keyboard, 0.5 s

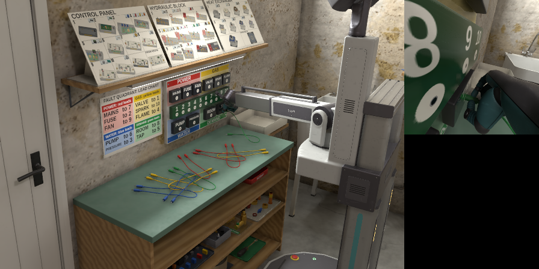R 162 897 2658, -35 86 38, 60 -11 79, 0, tips 17 37 104, 19 57 102, 7 32 70, -8 29 64, -18 31 57. Base. Camera 1027, 1 37 93, 100 -2 0

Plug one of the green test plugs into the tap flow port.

> d5 r1 s3 thumb -4 -21 12 index -4 17 11 ring 0 0 1
